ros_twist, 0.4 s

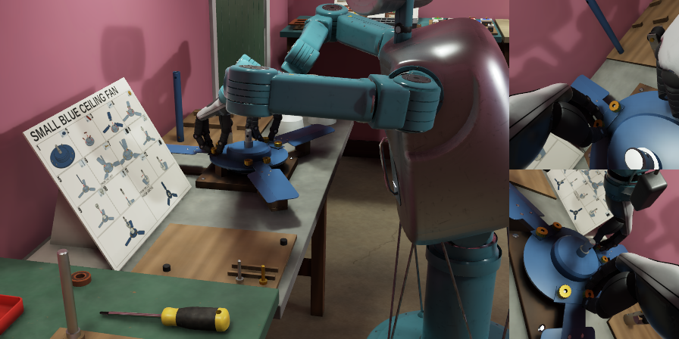R 502 -89 77, -1 0 -100, 88 48 -1, 11, tips 14 33 124, 23 60 125, 7 59 125. L 607 14 76, 0 0 -100, -97 23 1, 10, tips 16 -34 124, 24 -60 125, 6 -59 124. Base. Camera 146 1512 616, 22 -91 -36, -97 -23 -2

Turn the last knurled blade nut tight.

right_twist: {linear: {x: 0.002, y: 0.001, z: 0.002}, angular: {x: 0.00, y: -0.02, z: -1.68}}
right_gripper: {position: 0.000}
right_thumb: {thumb_x: 0.001, thumb_y: 0.003, thumb_z: -0.002}
right_index: {index_x: 0.000, index_y: 0.000, index_z: 0.000}
right_middle: {middle_x: -0.001, middle_y: 0.000, middle_z: 0.000}
left_twist: {linear: {x: -0.002, y: 0.001, z: -0.001}, angular: {x: 0.00, y: -0.02, z: -1.70}}
left_gripper: {position: 0.000}
left_thumb: {thumb_x: 0.000, thumb_y: 0.003, thumb_z: 0.003}
left_index: {index_x: 0.001, index_y: -0.005, index_z: 0.002}
left_middle: {middle_x: 0.000, middle_y: 0.000, middle_z: 0.000}
cmd_vel: {linear: {x: 0.000, y: 0.000}, angular: {z: 0.000}}
